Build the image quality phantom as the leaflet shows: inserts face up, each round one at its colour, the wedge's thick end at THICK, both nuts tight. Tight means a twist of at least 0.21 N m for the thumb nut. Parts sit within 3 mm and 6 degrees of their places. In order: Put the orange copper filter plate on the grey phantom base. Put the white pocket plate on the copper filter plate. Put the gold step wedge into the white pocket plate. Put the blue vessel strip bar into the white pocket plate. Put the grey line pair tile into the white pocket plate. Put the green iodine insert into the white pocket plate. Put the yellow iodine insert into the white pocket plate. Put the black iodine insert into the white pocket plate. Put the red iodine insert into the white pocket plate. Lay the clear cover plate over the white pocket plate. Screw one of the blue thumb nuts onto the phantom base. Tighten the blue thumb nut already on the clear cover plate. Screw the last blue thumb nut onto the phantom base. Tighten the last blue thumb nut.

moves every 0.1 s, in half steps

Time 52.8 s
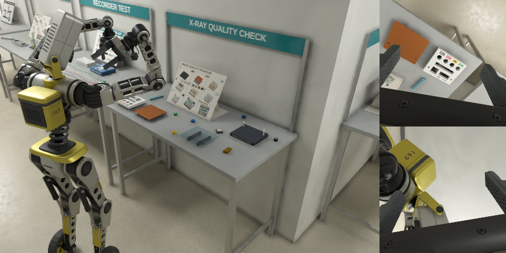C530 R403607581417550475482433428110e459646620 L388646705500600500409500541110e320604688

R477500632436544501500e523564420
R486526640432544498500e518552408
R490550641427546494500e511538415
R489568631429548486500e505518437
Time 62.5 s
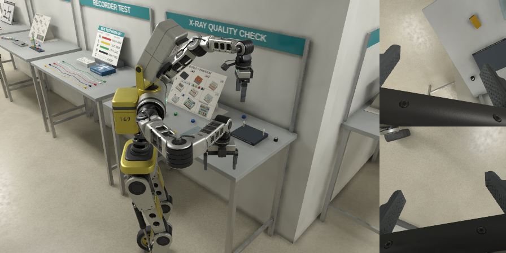C530 R533705525500600500600500504110e491645464 L558646581500600500496500600110e511604634

L500500502 B503500539
B503500546
R500500500500498500500 L500500502 B504500552
B504500558
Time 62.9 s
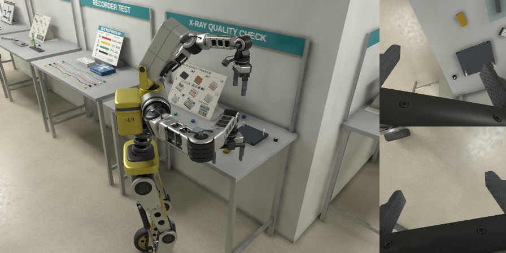C530 R543705539500600500598500519110e509645472 L559646599500600500481500598110e506604643

R502500502 B505500563
R500500502 B505500568
B505501572
B505501575
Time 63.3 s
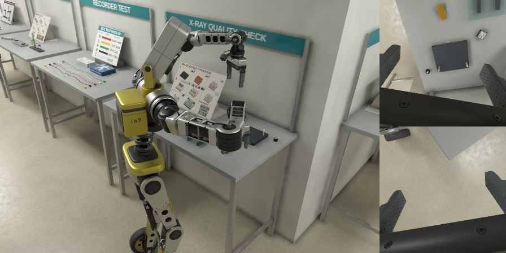C530 R553705561500600500592500540110e534645488 L556646623500600500460500592110e495604655

L498500502 B505500578
B506500580
R500500500 B506501580
B506501581
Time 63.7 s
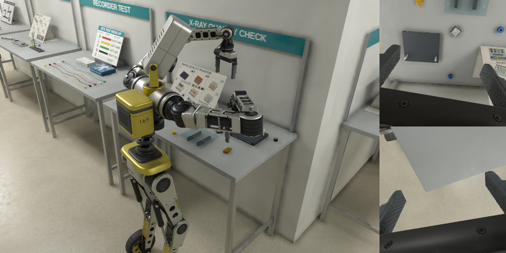C530 R558705586500600500581500559110e558645514 L547646646500600500442500581110e479604665

B505500581
B505500580
B506500577
B506500575
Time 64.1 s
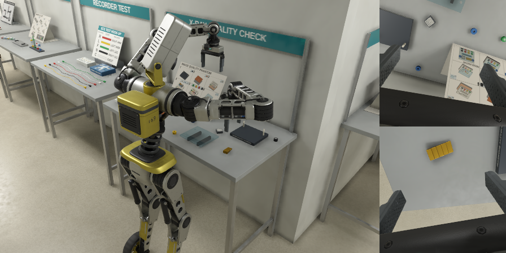C530 R557705617500600500562500579110e575645544 L530646672500600500422500562110e461604671

B505501572
B505501567
B504500562
L502500500 B504500558
